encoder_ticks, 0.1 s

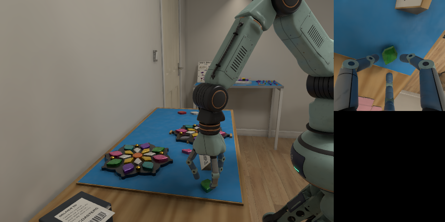R joints -36 33 105 -9 36 -129, 379 288 54, 0 -1 -100, -99 15 0, 54, tips 0 -35 147, 30 18 147, -30 17 147. Torso joints 260. Base. Camera 349 897 433, 24 -93 -26, -97 -24 -3
1643,2425,3237,1946,2457,582,54,0,-35,147,30,18,147,-30,17,147,260,0,0,2048

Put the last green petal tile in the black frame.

1643,2427,3238,1946,2455,584,54,0,-36,147,30,18,147,-30,17,147,260,0,0,2048
